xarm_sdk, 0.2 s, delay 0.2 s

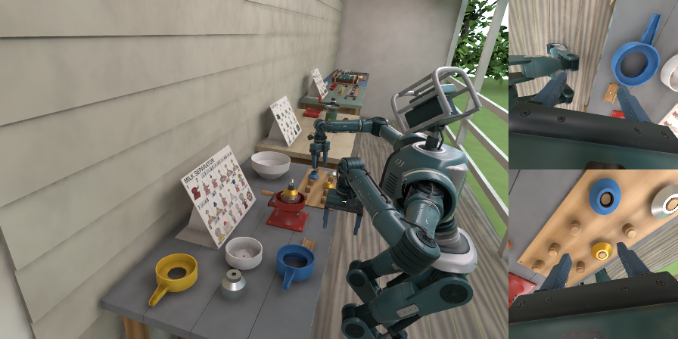R 453 -393 844, -11 6 -99, -49 -87 0, 77. L 273 302 922, 1 -1 -100, 100 2 1, 85. Base. Camera 245 1236 1497, 30 -86 -40, -94 -35 4
right.set_servo_cartesian([453.3, -393.3, 844.0, -180.0, 7.4, -29.2])
right.set_gripper_position(592)
left.set_servo_cartesian([273.3, 301.6, 921.5, 179.7, 0.4, 91.4])
left.set_gripper_position(654)
base.move(0.0, 0.0, 0.0)

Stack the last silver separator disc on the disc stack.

right.set_servo_cartesian([418.8, -480.0, 815.9, -180.1, 9.0, -29.2])
left.set_servo_cartesian([273.6, 301.6, 921.3, 179.7, 0.4, 91.4])
base.move(-0.1, 0.0, 0.0)
